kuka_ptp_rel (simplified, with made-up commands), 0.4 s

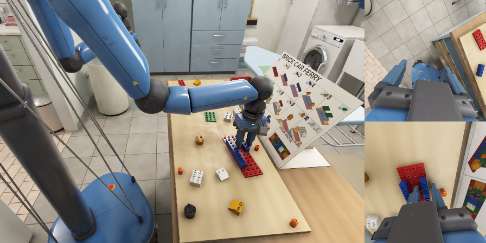R joints 25 20 77 0 -97 -94, 516 -420 37, 0 0 -100, 93 -37 0, 31. L joints 15 -3 129 0 -114 5, 413 304 160, 21 6 -98, 34 -94 2, 94. Torso joints 781. Base. Camera 27 -714 531, 46 65 -61, 82 -57 2

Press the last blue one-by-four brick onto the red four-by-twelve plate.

R: PTP_REL {A1 -1.20, A2 -0.73, A3 4.72, A4 -0.02, A5 -4.03, A6 2.19}
L: PTP_REL {A1 0.12, A2 -0.03, A3 0.02, A4 0.06, A5 0.02, A6 -0.08}
